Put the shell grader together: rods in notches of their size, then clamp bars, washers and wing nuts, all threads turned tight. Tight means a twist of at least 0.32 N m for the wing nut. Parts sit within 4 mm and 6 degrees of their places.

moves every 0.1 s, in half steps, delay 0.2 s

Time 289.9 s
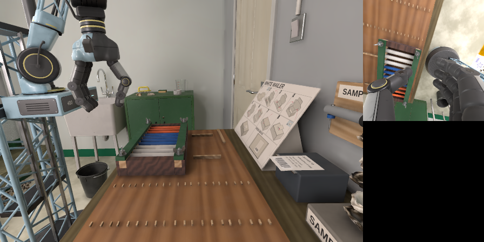C516 R444520385501600499401501485055t500459676i530538678m500538678r470539679e403376464

hold
hold
Rr500501499
hold
hold
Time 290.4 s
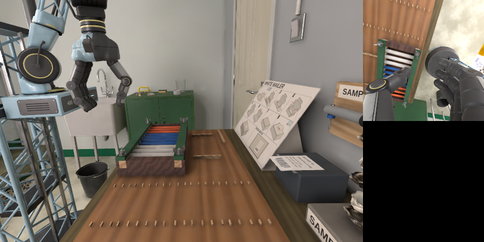C516 R444521385501600499401500485059t500457676i530540678m500540678r470540679e404377464

hold
hold
hold
hold
hold
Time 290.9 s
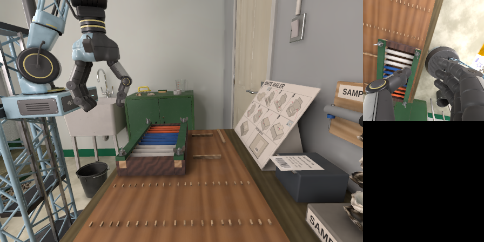C516 R444521385501600499401500485059t500457676i530540678m500540678r470541678e404377464

done
